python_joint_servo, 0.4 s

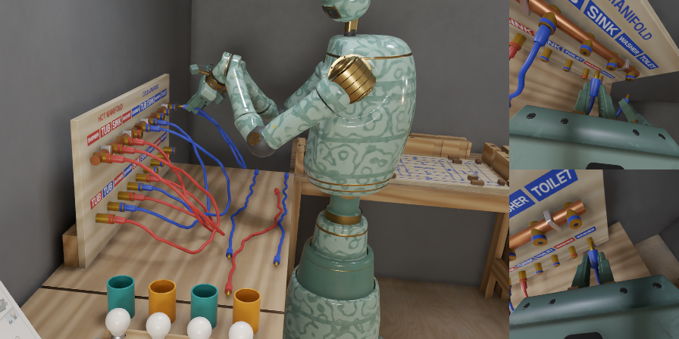R joints 40 12 -26 112 52 -132 88, 554 -180 1067, 64 -10 -76, -22 -98 -5, 15. L joints 49 -7 -38 101 48 -119 100, 548 -40 1112, 66 -26 -71, 8 -91 41, 15. Torso joints 394. Base. Camera 182 1607 1460, 8 -94 -32, -99 -10 6
right.servo_j([0.692, 0.216, -0.456, 1.960, 0.908, -2.305, 1.534])
right.gripper.move(0.015)
left.servo_j([0.852, -0.113, -0.668, 1.756, 0.834, -2.075, 1.740])
left.gripper.move(0.015)
torso.move(0.394)
base.move(0.000, 0.000, 0.000)

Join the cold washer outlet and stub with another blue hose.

right.servo_j([0.657, 0.342, -0.599, 1.721, 0.842, -1.847, 1.261])
right.gripper.move(0.000)
left.servo_j([0.910, -0.147, -0.699, 1.578, 0.851, -1.901, 1.617])
left.gripper.move(0.000)
